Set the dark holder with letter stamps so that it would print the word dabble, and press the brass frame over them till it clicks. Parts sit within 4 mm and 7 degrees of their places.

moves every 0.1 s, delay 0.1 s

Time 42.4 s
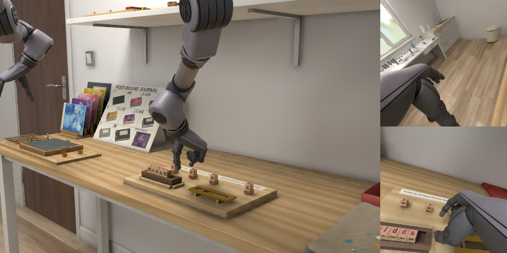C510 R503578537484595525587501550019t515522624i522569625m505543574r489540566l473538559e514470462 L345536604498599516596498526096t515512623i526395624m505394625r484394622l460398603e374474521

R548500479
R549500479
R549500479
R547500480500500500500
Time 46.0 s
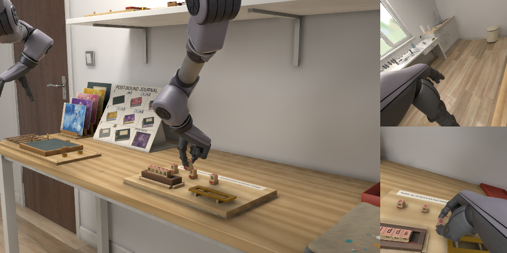C510 R495574538484595526586501550003t515533624i522560625m505543568r488541561l473539555e505473459 L345536604498599516596498526096t515512623i526395624m505394625r484394622l460398603e374474521

R480511506
R492511503
R499507500
hold
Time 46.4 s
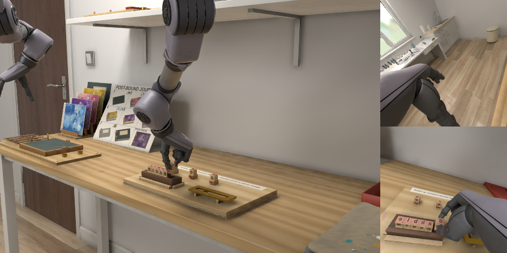C510 R487579540484595526586501551003t515533624i522560625m505543568r488541561l473539555e499476461 L345536604498599516596498526096t515512623i526395624m505394625r484394622l460398603e374474521

hold
hold
R499502500
R498504500
R498505501
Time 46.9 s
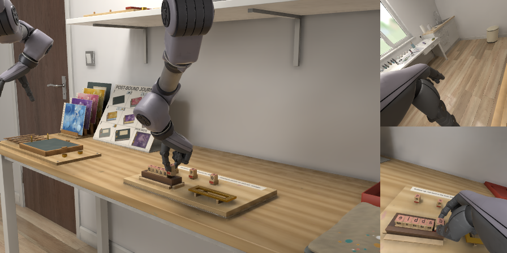C510 R487580540483595526586501550003t515533624i522560625m505543568r488541561l473539555e498476462 L345536604498599516596498526096t515512623i526395624m505394625r484394622l460398603e374474521

R499505500
R501504500
R502503502
R502502503
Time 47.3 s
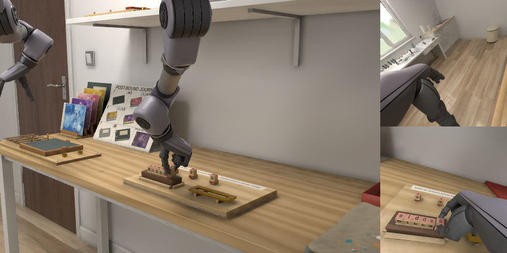C510 R487582541484595526586501551003t515533624i522560625m505543568r488541561l473539555e498477463 L345536604498599516596498526096t515512623i526395624m505394625r484394622l460398603e374474521

R500503501
R500505500
R500505500
R499504500
